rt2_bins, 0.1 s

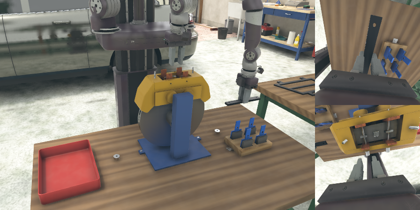R 310 41 1072, -11 1 -99, 1 -100 -1, 28. L 348 396 858, 0 -1 -100, 100 0 0, 23. Base. Camera 1196 -398 1377, -82 33 -46, 37 93 1

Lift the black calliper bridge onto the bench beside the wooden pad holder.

0 128 128 128 128 128 128 179 127 134 110 128 128 128 255 128 128 128
